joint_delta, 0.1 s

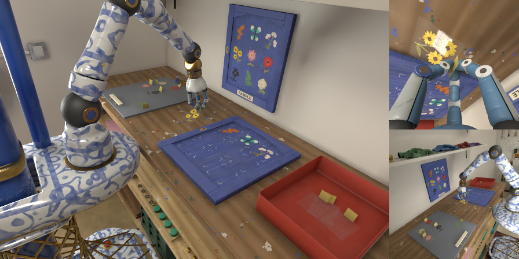R joints -13 25 -4 106 2 37 8, 574 99 85, 20 0 -98, 98 0 20, 0, tips 0 -8 147, 6 5 147, -6 5 146. Torso joints 494. Base. Camera -37 -703 593, 50 68 -53, 82 -58 3

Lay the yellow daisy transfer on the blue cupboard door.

R498492500509499497500500t500506497i493495496m506495497 B499447504
